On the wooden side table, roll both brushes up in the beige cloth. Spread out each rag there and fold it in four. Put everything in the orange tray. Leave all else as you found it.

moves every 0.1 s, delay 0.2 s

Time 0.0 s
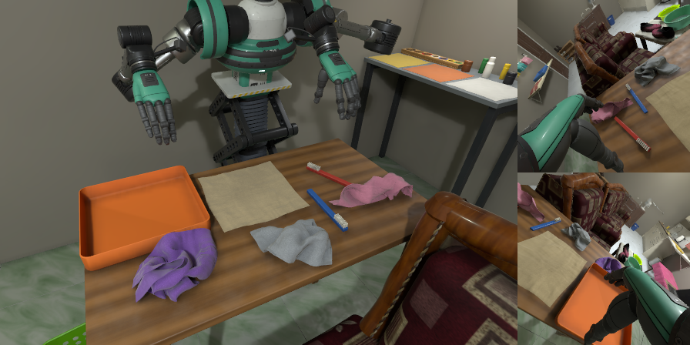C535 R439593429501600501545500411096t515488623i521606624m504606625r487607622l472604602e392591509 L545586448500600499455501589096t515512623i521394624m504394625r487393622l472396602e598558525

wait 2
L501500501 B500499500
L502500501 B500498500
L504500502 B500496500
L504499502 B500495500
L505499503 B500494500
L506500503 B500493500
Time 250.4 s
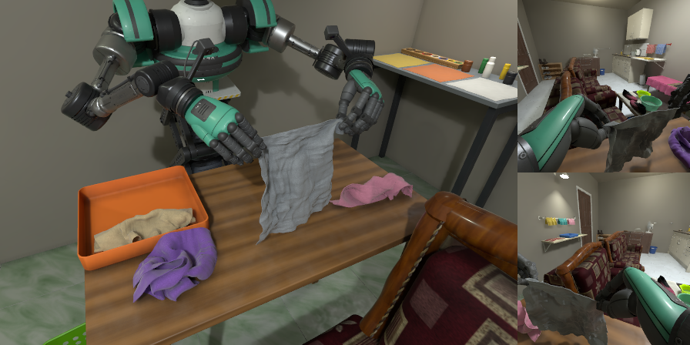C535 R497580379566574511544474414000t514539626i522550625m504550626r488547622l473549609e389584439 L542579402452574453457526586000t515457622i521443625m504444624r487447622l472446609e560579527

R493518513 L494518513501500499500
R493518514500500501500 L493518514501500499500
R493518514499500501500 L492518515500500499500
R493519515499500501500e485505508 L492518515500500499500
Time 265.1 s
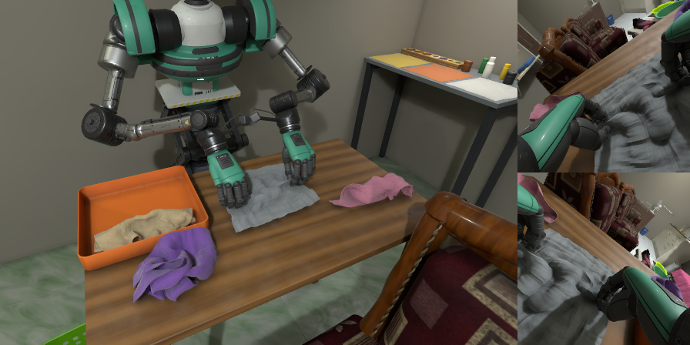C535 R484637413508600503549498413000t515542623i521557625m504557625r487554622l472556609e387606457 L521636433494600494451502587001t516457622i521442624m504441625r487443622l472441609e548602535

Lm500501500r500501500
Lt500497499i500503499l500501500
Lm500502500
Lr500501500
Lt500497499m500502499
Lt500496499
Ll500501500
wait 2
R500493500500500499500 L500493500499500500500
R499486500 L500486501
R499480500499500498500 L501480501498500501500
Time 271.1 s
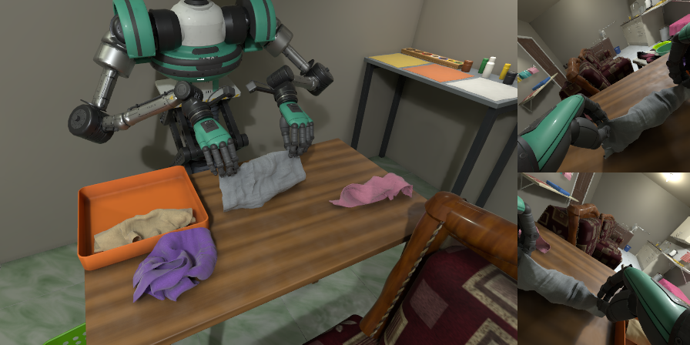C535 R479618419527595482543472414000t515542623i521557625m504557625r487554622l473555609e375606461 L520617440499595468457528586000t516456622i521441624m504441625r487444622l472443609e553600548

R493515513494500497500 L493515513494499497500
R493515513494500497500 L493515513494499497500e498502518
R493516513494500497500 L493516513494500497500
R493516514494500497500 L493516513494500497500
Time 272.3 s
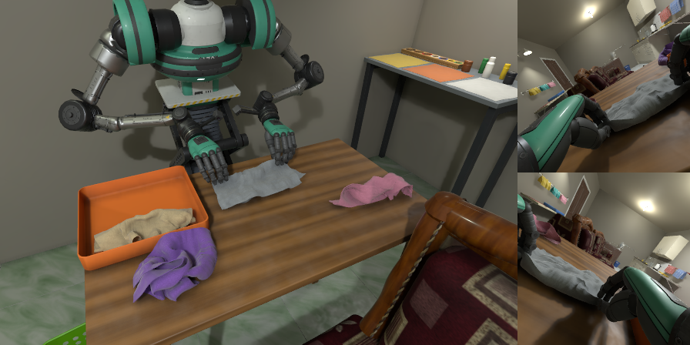C535 R472634434536586464539451422000t515542623i521557625m504557625r487554622l473555609e359608479 L512633454508586449460550577000t516456622i521441624m504441625r487444622l472443609e549603568

R500499500499500500500
hold
hold
hold
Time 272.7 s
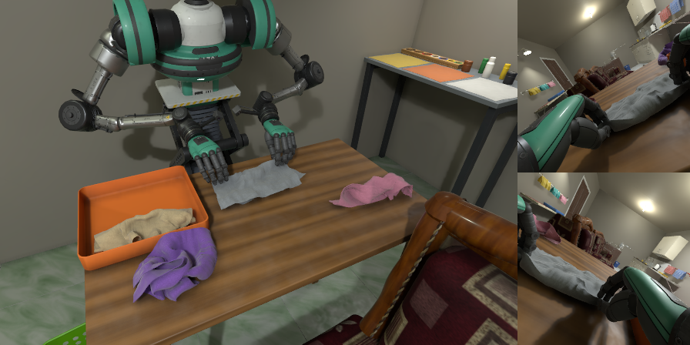C535 R472634434536586463539450423000t515542623i521557625m504557625r487554622l473555609e359608479 L512633454508586449460550577000t516456622i521441624m504441625r487444622l472443609e549603568

hold
R500500500t500505498i500496499
Rt500499500i500499500m500501500r500503500l499504500 L500500500
R500501500t500493501i500502500m500503500r500506500l500507500 Lt500500499i500503500m500501500r500499500l500499500
Rt500491502i500504501m500503501r500507500l500507500 L500501500t499507501i500499500m500498500r500496500l500495500
Rt500489502i500507501m500505501r500508500l500507500 Lt499513503i500496501m500496501r500492500l500493500
R500500501t500495501i500504501m500503501r500504500l500503500 L500500501i500496501m500497501r500494500
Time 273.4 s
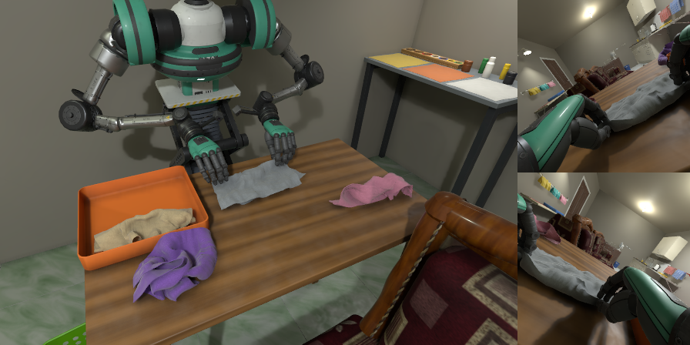C535 R472634434536586463539450423004t515539623i521557625m504559625r487558622l473560609e359608479 L512633454508586449460550577000t516457622i521442625m504441625r487444622l472442609e549603568

Rt500493500i500506500m500506500r500506500l500506500 L500500502t500511502i500493501m500494501r500492500l500492500
R498499503501499500500t500499500i500501500m500501500r500501500l500501500 L500499503t500503500i500498500m500498500r500498500l500497500
R494496508502499500500t500494500i500505500m500505500r500505500l500506500 L498496510501500500500t500506500i500495500m500494500r500495500l500494500
R490492513504500502500l500504500 L496491516503500501500
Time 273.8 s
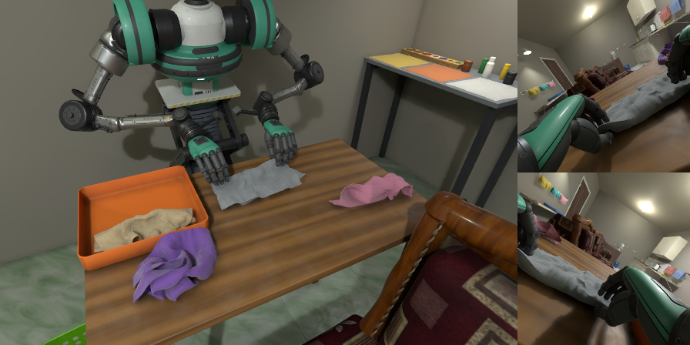C535 R472634434536586463540450423020t515529625i521565626m504565625r487565622l473567609e359608479 L512634455508586449460550577020t515471625i521435626m504436626r487435622l472433609e549603569

R491486509506501503500 L500487514506500503500t500504500
R494482501508501505500 L505484507508500504500
R497479494509500506500 L510481501510500504500i500499500
R498479492510500506500 L511480499512500504500
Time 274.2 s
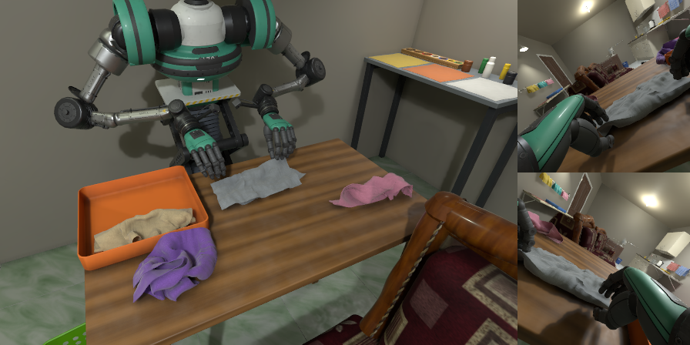C535 R468630438533590470541458419028t515525625i521568626m504568626r487568622l472571609e357605478 L512629460505589455459543580028t515475625i521432626m504432626r487432622l472429609e552599570

R498480493510500506500 L510480499511500504500e513488485
R499482495508500505500 L509483500509500504500
R500488497505500504500 L506489500506500502500
hold
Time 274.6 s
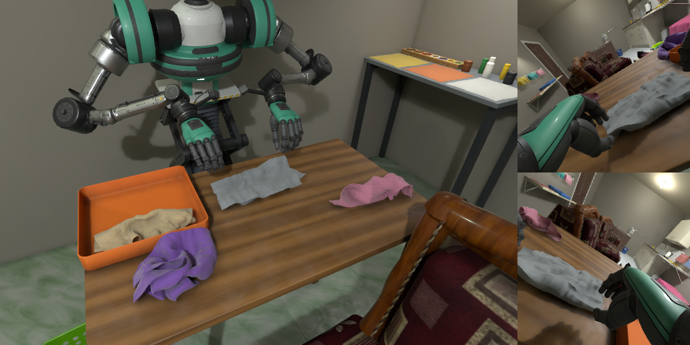C535 R467622435526595482544472415028t515525625i521568626m504568626r487569622l472571609e361604471 L516622460500595469457528586028t515475625i521432626m504431626r487432622l472429609e557595565

hold
hold
R501500496501501501500t500497500i500503500m500503500r500503500l500503500 L503500497502499500500
R503501493502501502500t500499500i500501500m500501500r500501500l500501500 L506501494505499500500
R504501490503501503500t500494500i500506500m500506500r500506500l500506500 L509501491507499500500
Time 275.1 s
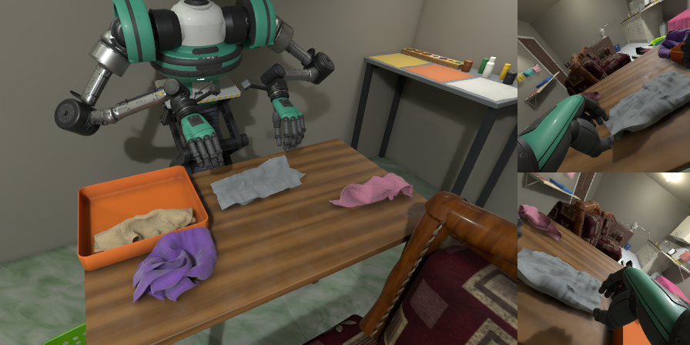C535 R467621435524596484544475414028t515525625i521568626m504568626r487569622l472571609e363605469 L517621460499596471457526586028t515475625i521432626m504431626r487432622l472429609e557594564

R504501489503500504500t500499500i500501500m500501500r500501500l500501500e511500489 L510502490509499500500
R504502487504500505500t500494500i500506500m500506500r500506500l500506500e513499488 L510502490510499500500
R505503487504501505500t500499500i500501500m500501500r500501500l500501500e514500489 L510503489510500500500t500499500i500501500m500501500l500501500
R505503487504501505500t500494500i500506500m500506500r500506500l500506500 L510503489510500500500
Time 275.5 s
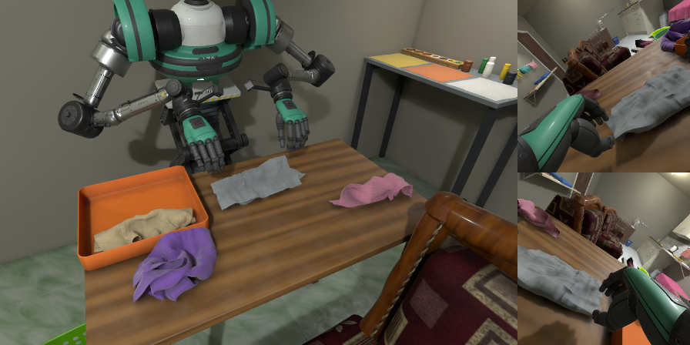C535 R469622431519597488545480413036t515521625i521572626m504572626r487573622l472575609e367605465 L520622457500598482455516588028t515475625i521432626m504431626r487432622l472429609e557596557

R505504488503501505500t500499500i500501500m500501500r500501500l500501500 L510504489510500500500
R505504488503500505500t500494500i500506500m500506500r500506500l500505500 L509505490510500500500
R504505488503500504500t500499500i500501500m500501500r500501500l500501500 L508505490510500499500r500501500
R503506489503500504500t500494500i500506500m500506500r500506500l500506500 L507506491510500499500
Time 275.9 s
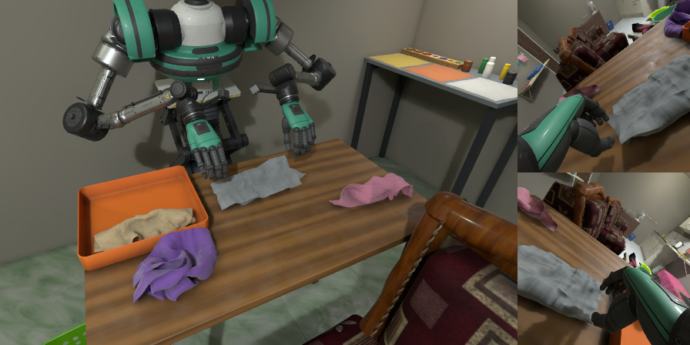C535 R470623426512599493545488411044t515517625i521577626m504577626r487577622l472579609e373606462 L524623453500600496455504589027t515474625i521432625m504432626r487432622l472430609e556596548

R503507491502501504500t500499500i500501500m500501500r500501500l500501500 L505506491509500499500
R503509492502501504500t500494500i500506500m500506500r500506500l500506500 L504507492509500499500
R503512492501500504500t500498500i500501500m500501500r500502500l500501500 L503508493509500499500
R501516493501500504500t500493500i500507500m500507500r500507500l500506499 L502511494507500500500
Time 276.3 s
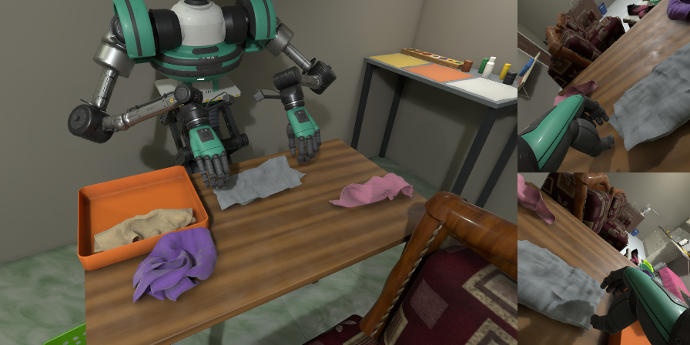C535 R472626422506600497545494411053t515513625i521581626m504581626r487581622l472584609e378606460 L527626450501600510455492589027t515474625i521432625m504432626r487432622l472430609e554597540

R501518494t500491500i500508500m500509500r500508500l500507498 L502512496505501500500
R501518497500500501500 L501514498503500500500
R500516499 L500514499
R500510501 L499510500500500500500
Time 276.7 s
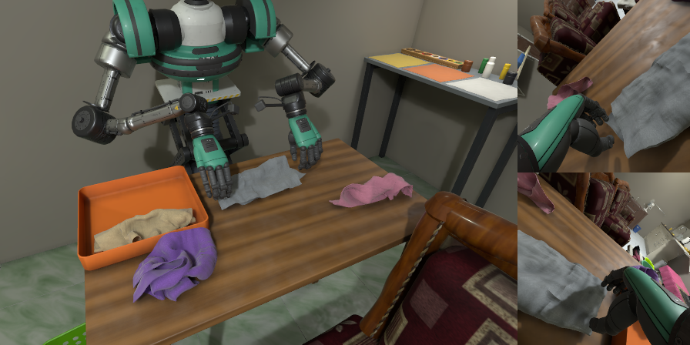C535 R472632420502600498545498411066t515507625i521588626m504588626r487588622l472590608e379606460 L528630448501598519455484588027t515474625i521432625m504432626r487432622l472430609e553597537

hold
R500500500t500502500m500499500r500496500l501497502
Rt501507500i499498500m500498499l501496502
Rt501511500i499495500m500497499
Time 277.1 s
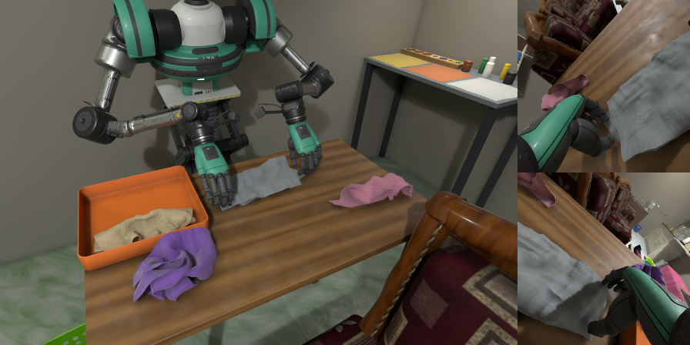C535 R472636419501600498545498411075t514502625i521591626m504592626r487592622l472593607e379607461 L528634448501598520455483588027t515474625i521432625m504432626r487432622l472430609e552598537

Rm500497500r500497500l500497501 L500500500
Rt500505500i500496500m500496500r500496500l500496500
R500500500i500497500m500496501r500494500l500494500 L500501500
Rm500496500r500495500 L500501501
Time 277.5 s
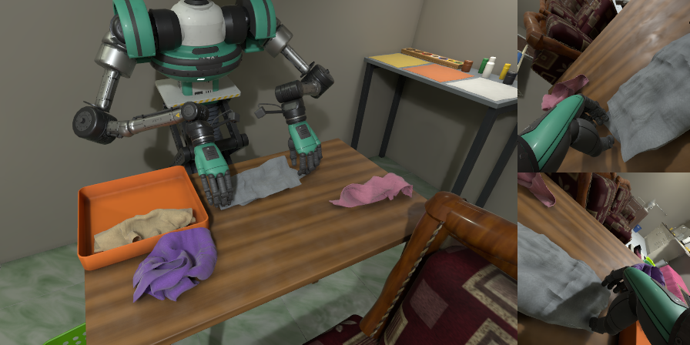C535 R472636419501600498545498411061t515511625i520587626m504589625r487587622l473589609e379607461 L528634448501598520455483588027t515474625i521432625m504432626r487432622l472430609e552598537

Rt500500499m500497500r500496500l500497500 L500502501
R500501500r500497500l500498500
Ri500499500m500498500r500497500l500497500 L500501500
L500501500
